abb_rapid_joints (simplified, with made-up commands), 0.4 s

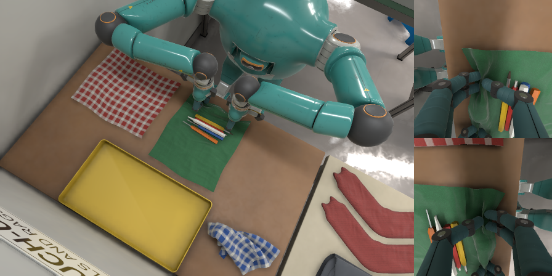R joints 115 58 -67 132 98 -93 -80, 362 -83 815, -2 0 -100, -100 0 2, 1, tips 0 -7 139, 12 11 142, -12 11 142. L joints 145 54 -101 128 -73 67 97, 366 49 814, -1 0 -100, 100 0 -1, 0, tips 0 7 139, 12 -11 143, -12 -11 143. Torso joints 311. Base. Camera 749 88 1669, -31 -10 -95, -48 87 7
T_ROB_R: MoveAbsJ [114.6,58.0,-66.9,132.0,97.6,-92.5,-79.8], v10, fine, tool0;
T_ROB_R: g_MoveTo 1.0;
T_ROB_R: Set_thumb [0.0,-7.5,138.8];
T_ROB_R: Set_index [11.5,10.7,141.9];
T_ROB_R: Set_middle [-11.5,10.7,141.9];
T_ROB_L: MoveAbsJ [145.1,53.7,-100.8,127.7,-73.3,67.1,97.0], v10, fine, tool0;
T_ROB_L: g_MoveTo 0.4;
T_ROB_L: Set_thumb [0.0,6.5,138.9];
T_ROB_L: Set_index [11.5,-10.8,142.6];
T_ROB_L: Set_middle [-11.5,-11.2,142.5];
Set_torso [311.4];
Set_base [0.0,0.0,0.0];

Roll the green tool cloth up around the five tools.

T_ROB_R: MoveAbsJ [114.0,58.1,-67.2,131.3,96.9,-92.4,-80.6], v20, fine, tool0;
T_ROB_R: g_MoveTo 0.3;
T_ROB_R: Set_thumb [0.0,-1.6,138.9];
T_ROB_R: Set_index [11.5,1.3,141.6];
T_ROB_R: Set_middle [-11.5,1.2,141.5];
T_ROB_L: MoveAbsJ [144.6,53.6,-101.1,127.2,-73.9,66.9,96.6], v10, fine, tool0;
T_ROB_L: g_MoveTo 0.0;
T_ROB_L: Set_thumb [0.0,2.4,139.3];
T_ROB_L: Set_index [11.5,-4.5,142.6];
T_ROB_L: Set_middle [-11.5,-4.3,142.4];
Set_base [0.2,0.1,0.0];
